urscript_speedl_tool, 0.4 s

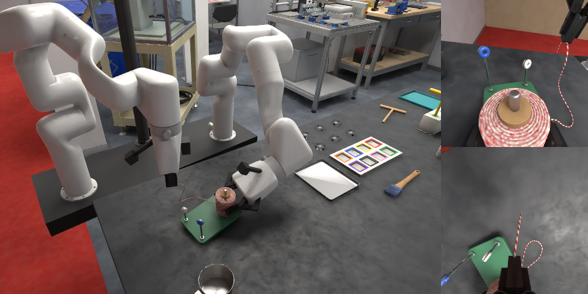R -130 517 606, 0 100 -4, -23 3 97, 0. L 25 594 599, -83 40 -39, -48 -15 87, 55. Camera 1484, 1 56 83, 100 -1 0

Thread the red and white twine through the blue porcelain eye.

speedl(in_tool([-0.013, -0.040, -0.046, 0.07, 0.00, -0.65]), a=5) # right
rq_move(255) # right
speedl(in_tool([0.065, -0.023, 0.004, -0.09, -0.37, -0.34]), a=5) # left
rq_move(113) # left
